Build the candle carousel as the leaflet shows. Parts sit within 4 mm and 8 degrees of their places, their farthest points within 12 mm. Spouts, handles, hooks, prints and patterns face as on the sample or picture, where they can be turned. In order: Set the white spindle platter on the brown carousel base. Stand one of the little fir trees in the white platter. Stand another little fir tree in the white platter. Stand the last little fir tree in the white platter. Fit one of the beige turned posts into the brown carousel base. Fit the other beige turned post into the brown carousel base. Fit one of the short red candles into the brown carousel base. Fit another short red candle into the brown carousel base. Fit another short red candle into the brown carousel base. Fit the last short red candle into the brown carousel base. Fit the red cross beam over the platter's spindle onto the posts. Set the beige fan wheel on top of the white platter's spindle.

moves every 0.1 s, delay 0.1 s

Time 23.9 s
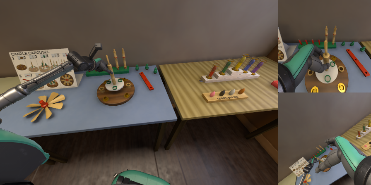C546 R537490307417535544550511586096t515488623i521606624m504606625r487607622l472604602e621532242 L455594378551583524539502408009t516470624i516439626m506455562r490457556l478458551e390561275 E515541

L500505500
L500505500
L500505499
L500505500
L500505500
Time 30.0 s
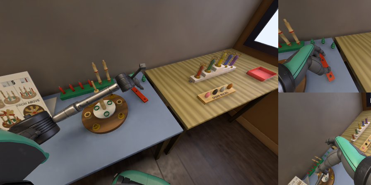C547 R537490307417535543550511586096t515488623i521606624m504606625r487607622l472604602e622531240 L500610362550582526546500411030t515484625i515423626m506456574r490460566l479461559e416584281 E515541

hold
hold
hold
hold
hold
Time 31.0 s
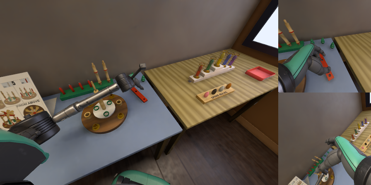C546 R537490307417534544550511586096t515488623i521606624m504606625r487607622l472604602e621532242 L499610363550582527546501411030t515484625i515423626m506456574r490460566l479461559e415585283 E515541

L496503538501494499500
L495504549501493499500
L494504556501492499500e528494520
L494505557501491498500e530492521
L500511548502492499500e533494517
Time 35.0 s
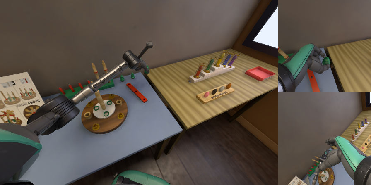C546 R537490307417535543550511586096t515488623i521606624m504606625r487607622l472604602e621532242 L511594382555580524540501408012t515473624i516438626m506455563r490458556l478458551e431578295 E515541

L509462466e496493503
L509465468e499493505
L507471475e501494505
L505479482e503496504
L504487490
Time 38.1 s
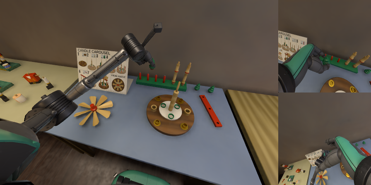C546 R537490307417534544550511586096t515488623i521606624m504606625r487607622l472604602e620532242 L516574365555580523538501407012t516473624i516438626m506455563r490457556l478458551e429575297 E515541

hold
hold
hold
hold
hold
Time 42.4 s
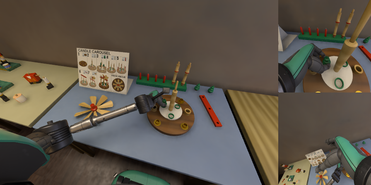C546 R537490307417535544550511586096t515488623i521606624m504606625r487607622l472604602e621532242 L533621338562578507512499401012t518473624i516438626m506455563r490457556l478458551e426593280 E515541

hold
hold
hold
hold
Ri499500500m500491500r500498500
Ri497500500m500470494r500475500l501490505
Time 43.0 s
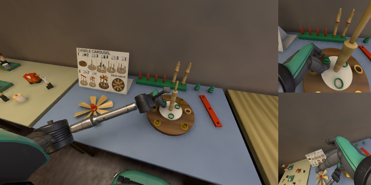C546 R537490307417535544550511586096t515488623i521606624m504606625r487607622l472604602e621532242 L533620338561579507512499401012t517473624i516438626m506455563r490457556l478458551e426593280 E515541

Ri495500500m501447474r501445484l504460505
Ri495500500m502450454r502441458l507438483
Rm502471458r502463446l506449456
Rr501488463l503477457
Rm500499492r501499485l500498474
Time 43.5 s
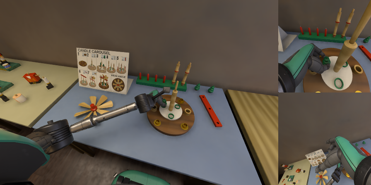C546 R537490307417535544550511586072t515488623i515605624m506545583r489541582l478541586e621532242 L533620338561579507512499401012t517473624i516438626m506455563r490457556l478458551e426593280 E515541

Rr500501497l500500494
Rm500500499r500500498l501500498
Rr500500499l501500498
Lt499487496i502514495
Lt499495499i500505499
L499502500t500501500i500499500
Lt500501500i500498500
Lt500501500i500498500
Lt500502500i500498500
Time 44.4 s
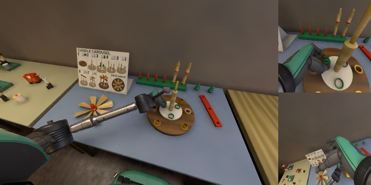C546 R537490307417535544550511586072t515488623i515605624m506544575r490540566l479539560e621532242 L533621338561579507512499401015t517475625i516436626m506455563r490457556l478458551e426593280 E515541

L499500499t499505500i500493500m500500502r500501501l500501501
L495495499t498511499i499486499m500501505r500500503
L490487499t497511499i499487499m500500506r500502506l501502505
L484479499t498504500i499494500m500500506r500501503l501501503
L482473500t499498500m500500505r500503504l501501506
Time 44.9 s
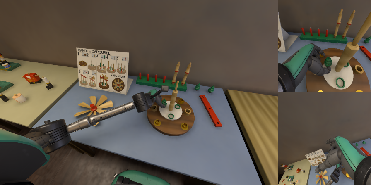C547 R537490307417535544550511586072t515488623i515605624m506544575r490540566l479539560e621532242 L530618337561579507513499401033t515486624i515422625m506456569r490458561l478460554e424592280 E515541

L485468510500500501500i500502500m500501504r500502504
L493464522m500501503l500501504e499484518
L500463533r500500502l500500502e509482524
L505464539r500499501
L507465541500500501500r500499501
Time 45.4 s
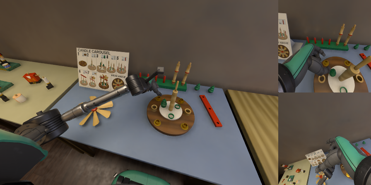C547 R537490307417535544550511586072t515488623i515605624m506544575r490540566l479539560e621532242 L526601346560579507513499401028t515483624i515423625m506457574r490461565l478461559e422585286 E515541

L508464541
L507464541
L507465541501500501500
L506467538
L506470533e519477517
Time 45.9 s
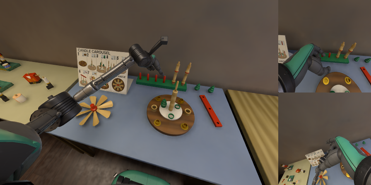C547 R537490307417535544550511586072t515488623i515605624m506544575r490540566l479539560e621532242 L529583367559580507512499401028t515483624i515423625m506457574r490460566l478461560e433577297 E515541

L505477525
L503484517
L501493508
hold
hold
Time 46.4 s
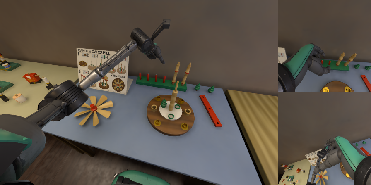C546 R537490307417535544550511586072t515488623i515605624m506544575r490540566l479539560e621532242 L531575377559580507512500401028t515483624i515423625m506457574r490460566l478461560e440569303 E515541

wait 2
R498500500499499502500
R495500500497498506500
R491500501494496512500e500502500
R486500502490494519500e501503499
R483499502486493526500e501505499
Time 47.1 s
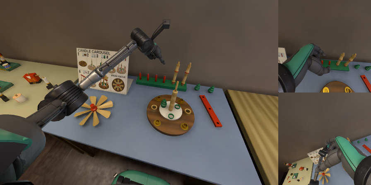C546 R535490307413529540546518587072t515488623i515605624m506544575r490540566l479539560e621532242 L531575377559580507512500401028t515483624i515423625m506457574r490460566l478461560e440569303 E515541

R482497502481492532500e500507501
R483494503476491538500e500509501
R485490506471491545500e500510501
R490486510466491551500e500511500
R498483515460491555500e500512500
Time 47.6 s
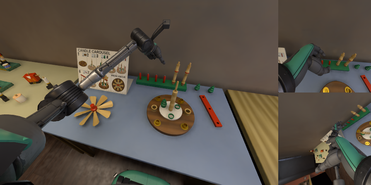C546 R526486308404485524508565575072t515488623i515605624m506544575r490540566l479539560e621536242 L531575377559580507513500401028t515483624i515423625m506457574r490460566l478461560e440569303 E515541

R508482523454491559500e500513500
R519483532450492564500e500513499
R531489542446492567500e500515499
R543499552444493570500e499516499
R553512560443493572500e499517499
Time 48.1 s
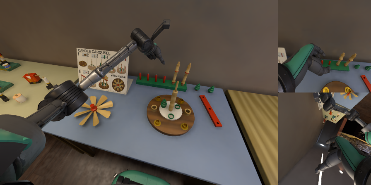C546 R533476322450431552422562509072t515488623i515605624m506544575r490540566l479539560e621542242 L531575377559580507513500401028t515483624i515423625m506457574r490460566l478461560e440569303 E515541

R560529564443495575500
R566547565444497576500
R568564562448501577500e499516497
R567580555451505576500e498516498
R564592544456510574500e498515497
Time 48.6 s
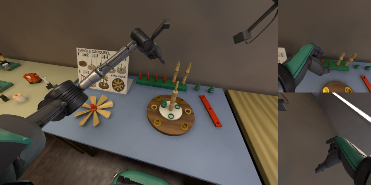C546 R565495355507490599423437499072t515488623i515605624m506544575r490540566l479539560e620549241 L531575377559580507513500401028t515483624i515423625m506457574r490460566l478461560e440569303 E515541

R559600532459514571500e499514496
R552604518463519566500e499512496
R544604506467523559500e499511496
R537598495470525552500e499509496
R530590487473526545500e498509497
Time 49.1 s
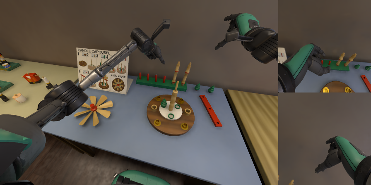C547 R593547369494561579531426560072t515488623i515605624m506544575r490540566l479539560e619556239 L531575377559580507513500401028t515483624i515423625m506457574r490460566l478461560e440569303 E515541

R523579482477525537500e498508499
R517566480480523529500e499506498
R513553480483519522500e499505499
R509539483487515516500e499503499
R505526487492511511500e499503500
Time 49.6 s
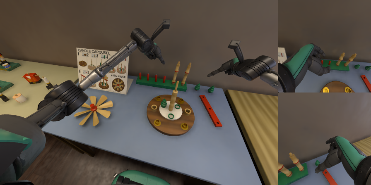C547 R603585361476578557584487552072t515488623i515605624m506544575r490540566l479539560e619560238 L531575377559580507513500401028t515483624i515423625m506457574r490460566l478461560e440569303 E515541

R502513493496506505500e500501500
R501504497498502502500
hold
hold
hold
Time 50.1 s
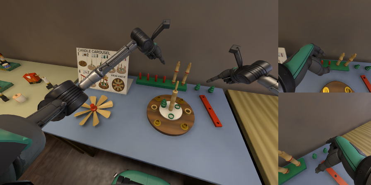C547 R605593357474580554590500544072t515488623i515605624m506544575r490540566l479539560e619560238 L531575377559580507513500401028t515483624i515423625m506457574r490460566l478461560e440569303 E515541

hold
hold
hold
R499499500
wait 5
R506506500500502500500t500505502i500489502
R514513501500504499500t500511502i500483502
R524524502500508499500t500511501i500484501
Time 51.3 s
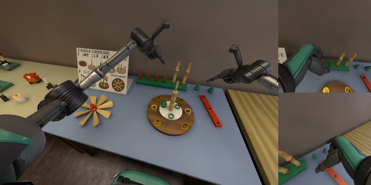C546 R605593357474580554590500543070t515489623i515603624m506544575r490540566l479539560e619560238 L531575377559580507513500401028t515483624i515423625m506457574r490460566l478461560e440569303 E515541

R530531503500510500500t500512500i500489500
R534536503500512500500t500510500i500489500
R535536503501512499500t500511500i500495500
R526535507501512499500t500511500i500496500
R515532511500510499500t500499500
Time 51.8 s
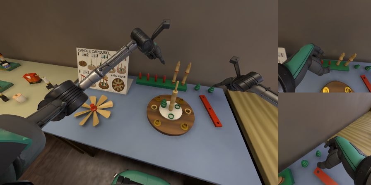C547 R620608359484580557596500528040t515507625i515581626m506544575r490540566l479539560e616566239 L531575377559580507513500401028t515483624i515423625m506457574r490460566l478461560e440569303 E515541

R505524513500507500500t500505500i501489499m500500498r500500499l500501499
R501516511500504499500t500500499i500498500m500499500r500501500
R499507506t500503500r500500501e494500509
R499502503i500502500m500500501r500500501
Rt500503500i500501500
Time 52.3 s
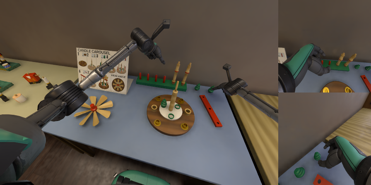C547 R624620364491581558598499517032t515513624i515577626m506543574r490541566l479540559e609570246 L531575377559580507513500401028t515483624i515423625m506457574r490460566l478461560e440569303 E515541

Rt500503500
hold
hold
R497507504501500501500t500505500i500495500
R495514510
R494519513501501501500t500505500i500495500
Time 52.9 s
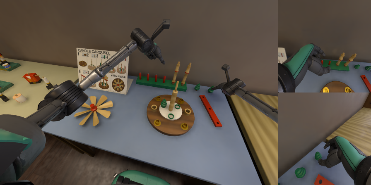C546 R624622366490580559599499517027t515518625i515575626m506544574r490540566l479540559e609570248 L531575377559580507513500401028t515483624i515423625m506457574r490460566l478461560e440569303 E515541

R496517513t500504500i500495500
R497513510t500504500i500495500
R499508507t500505500i500495500
Rt500505500i500495500
R500501501t500505500i500495500
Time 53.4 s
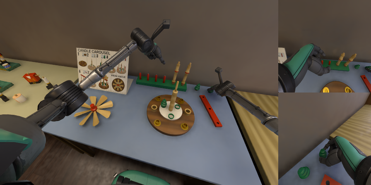C546 R622629371490580560599500516016t516524625i516568626m506544574r490540566l479540559e602572254 L531575377559580507513500401028t515483624i515423625m506457574r490460566l478461560e440569303 E515541

Rt500505500i500494500
Rt500501499i500498499
Rt500507498i501492498m500500499r500500499
Rt501514496i502487496m500500497r500500497l500500497
Rt501518495i502483495
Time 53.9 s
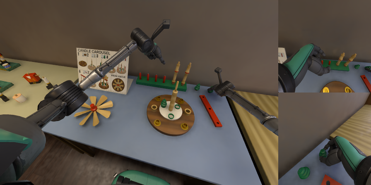C546 R622629371490580560599500516012t515527624i516564625m506544574r490540566l479540559e601573254 L531575377559580507513500401028t515483624i515423625m506457574r490460566l478461560e440569303 E515541

R500494499500499500500m500500497r500500497
R500484500500497500500t501518495i502483494m500500497r500500497l501501498
R496475497500495500500t502518495m500500497r500500497l501501498
R488470493500491500500m500500497r500500497l501501498
R476472486500487500500m500500497r500500497l500500498e524490477
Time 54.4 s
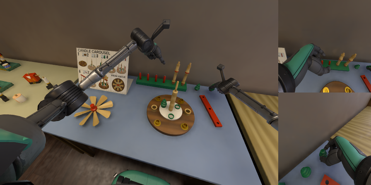C547 R621622370487580559598500521011t515528624i515563625m506544569r490540561l479541555e604571252 L531575377559580507512500401028t515483624i515423625m506457574r490460566l478461560e440569303 E515541

R463478479500484501500
R454484473500483501500i503484495m500500497r500501497l500500498
R449488471499482501500
R449489472499482500500m500500497l500501498
R449489472500482500500e513493480
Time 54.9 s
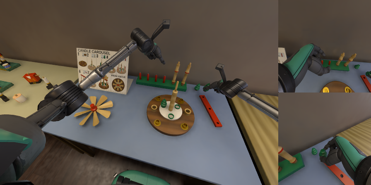C546 R600612359472580553588500547011t515528624i516564625m506544565r490541557l479541552e614568240 L531575377559580507512500401028t515483624i515423625m506457574r490460566l478461560e440569303 E515541

R449489472500482501500m500501498r499501499e511491483
R449489472500482501500
R449488472499482501500
R449489472499482501500r500502499
R450490473500482501500
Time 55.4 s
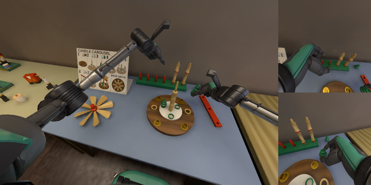C546 R575607344457580543571500571011t515528624i516564625m506545563r490542556l478542551e619565232 L531575377559580507512500401028t515483624i515423625m506457574r490460566l478461560e440569303 E515541

R452493474500483501500
R460502479500485500500
R474514486500487500500e500502499
R487523493500491501500e499503499
R496523498499495501500
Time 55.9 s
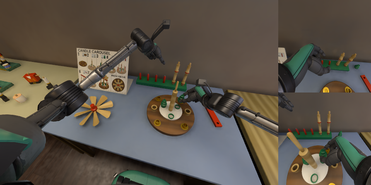C546 R555608333448580531550500587011t515528624i516564625m506545563r490543556l478542551e620565229 L531575377559580507512500401028t515483624i515423625m506457574r490460566l478461560e440569303 E515541

R499516499500497500500
R500508500
R500503500
hold
Rt504517495
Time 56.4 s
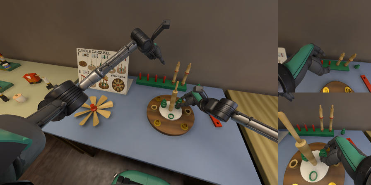C546 R555614333447580529547500588011t515528624i516564625m506545563r490543556l478542551e619567229 L531575377559580507513500401028t515483624i515423625m506457574r490460566l478461560e440569303 E515541

hold
hold
R501500500499500501500
R502503500498500503500
R502505500498500503500
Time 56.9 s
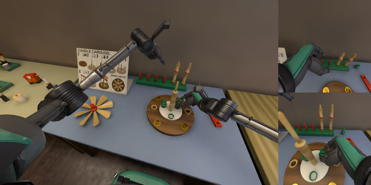C546 R555615333446579528547501588011t517528624i516564625m506545563r490543556l478542551e619567229 L531575377559580507513500401028t515483624i515423625m506457574r490460566l478461560e440569303 E515541

R501506500499500502500t501517495
R500505500
R500505500
R500505500
R500506500
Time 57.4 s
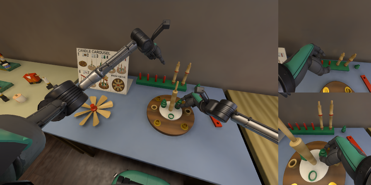C546 R555617333444578527547503588011t516528624i516564625m506545563r490543556l478542551e619567229 L531575377559580507513500401028t515483624i515423625m506457574r490460566l478461560e440569303 E515541

R500506500
R500506499
R500507499
R500509499
R500511499
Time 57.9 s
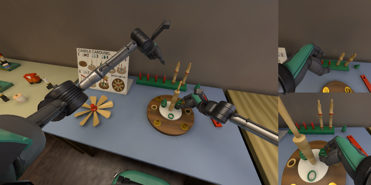C546 R555619334444578527547503588011t518528624i516564625m506545563r490543556l478542551e619568229 L531575377559580507513500401028t515483624i515423625m506457574r490460566l478461560e440569303 E515541

R499512499t498517495
R499511499
R500499500499500500500
hold
hold
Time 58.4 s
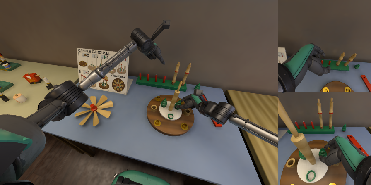C546 R556620334444578527547503588011t517528624i516564626m506545563r490543556l478542551e619569229 L531575377559580507513500401028t515483624i515423625m506457574r490460566l478461560e440569303 E515541

hold
hold
hold
R499500499t499510498i501489497
R499501499t500502500i500498500
Rt500499500i500501500
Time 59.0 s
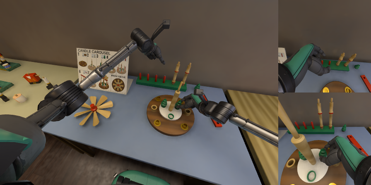C546 R555620333444578527547503588011t516528624i516564626m506545563r490543556l478542551e619569228 L531575377559580507513500401028t515483624i515423625m506457574r490460566l478461560e440569303 E515541

Rt500499500i500501500
Rt500498500i500502500
R500500500t500498500i500502500
R504494498t499492500i500508500m500499503r500498502l500499502
R509486496500501500500t499497499i500503499m500499505r500498504l500499504
R515478493500504499500t499494499i500506499m500499507r500499503l500499503
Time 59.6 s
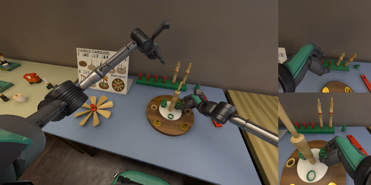C546 R556619333444578527547503588018t517524625i516569626m506545563r490543556l478541551e619568228 L531575377559580507513500401028t515483624i515423625m506457574r490460566l478461560e440569303 E515541

R520475493500507499500t499494500i500506500m500500506r500499506l501499505
R527479502500511499500t499495500m500500506
R534486514500514499500r500499505l501499504
R538495525500516499500i499501500r500500502l500500502
R540500532500517499500m500500501r500500502l500500502e495504515
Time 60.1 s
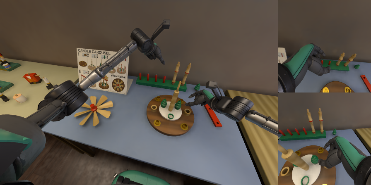C546 R567610334449579535559503581029t516516624i516577626m506544573r490540564l479539558e622563224 L531575377559580507512500401028t515483624i515423625m506457574r490460566l478461560e440569303 E515541

R541502535500518498500e492505520
R541502535500519498500
R541502534500519498500
R541503534500518498500
R540503534500518498500
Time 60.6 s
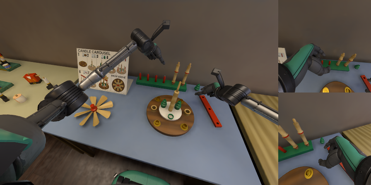C546 R588611351463580548581502559029t515516624i515578626m506544574r490540566l478539560e618567234 L531576377559580507513500401028t515483624i515423625m506457574r490460566l478461560e440569303 E515541

R536505534500518498500
R525512531500516498500e479506532
R512519527500513498500
R502519519500509498500
R497515512500506499500
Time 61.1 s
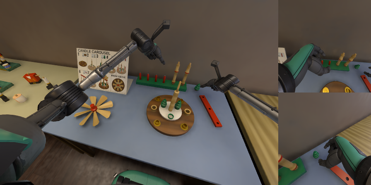C546 R604615367480581555594500535029t515516624i515578626m506544574r490540566l478539560e608570248 L531575377559580507513500401028t515483624i515423625m506457574r490460566l478461560e440569303 E515541

R497509506
hold
R500501500
hold
hold
R498507505t499504501i500494500
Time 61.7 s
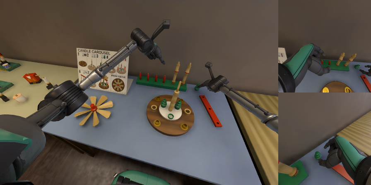C546 R604619371483581556596499530029t515516624i515578626m506544574r490540566l478539560e604572252 L531575377559580507513500401028t515483624i515423625m506457574r490460566l478461560e440569303 E515541

R497514511
R496519514t500505500i501494500
R497518514t500505500i500494500
R497514510501501500500t500505500i500494500
R498509506t500504500i500494500
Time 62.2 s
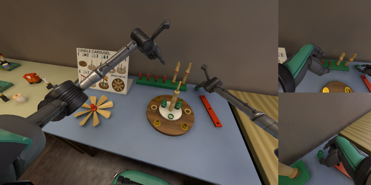C546 R602626375483581556595500530021t515521624i515570626m506544574r490540566l478539560e598573257 L531575377559580507513500401028t515483624i515423625m506457574r490460566l478461560e440569303 E515541

R499505502t500505500i500494500
Rt500505500i500494500
Rt500505500
Rt500506499i501493498
R500500500t501512496i502487495m500500497r500500497l500500497
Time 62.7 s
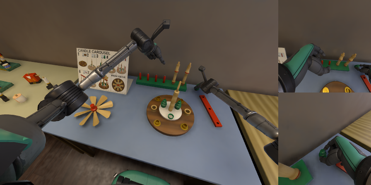C546 R602629377483580557596499529012t515526625i515564626m506544574r490540566l478539560e595574259 L531575377559580507513500401028t515483624i515423625m506457574r490460566l478461560e440569303 E515541

Rt501518494i503482493l501500497
Ri503483494m500500497r500500497
R500493500t502519495m500500497r500500497l501501498
R500483500t502518495i503483494m500500497l501501498
R497474496m500500497r500500497l500500498e513491495
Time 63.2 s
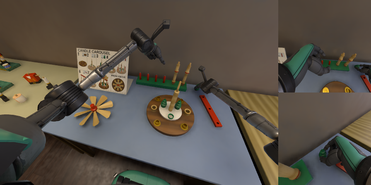C546 R602628377483580557596499529011t515527624i516562625m507544570r490540562l479540556e595574259 L531575377559580507513500401028t515483624i515423625m506457574r490460566l478461560e440569303 E515541

R492471487m500500497r500500497l500500498
R484474474
R475481461m500500497r500501497l500501498
R470487453
R468489450m500500497l500501498e521501471
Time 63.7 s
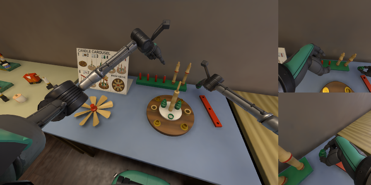C546 R596616368484580557596499529011t515527624i516562625m507544566r490541558l479540553e604572251 L531575377559580507512500401028t515483624i515423625m506457574r490460566l478461560e440569303 E515541

R468490450499499500500
R468490450499497500500m500501498r499501499l500501499
R468490450499495500500
R469489450500494501500e515495475
R467489451499493501500e513494478
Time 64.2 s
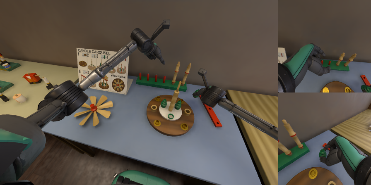C546 R580611343482581557595499532012t515527624i516562625m507545562r490542556l478542551e613573237 L531575377559580507512500401028t515483624i515423625m506457574r490460566l478461560e440569303 E515541

R464489453499493500500e509496483
R459489459499492500500e502501491
R453489466500492500500e496506501
R449491476500493500500e488513513
R447495487499493500500e480517523
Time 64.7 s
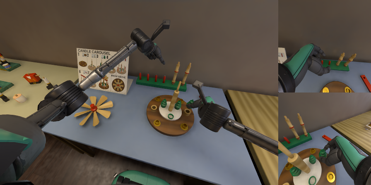C546 R561605322475581554590499543012t515527624i516562625m507545562r490542556l478542551e616572231 L531575377559580507512500401028t515483624i515423625m506457574r490460566l478461560e440569303 E515541

R455504495499493500500e479517521
R469517498500494500500e485514510
R484525498500496501500e493510500
R494523499
R499515500
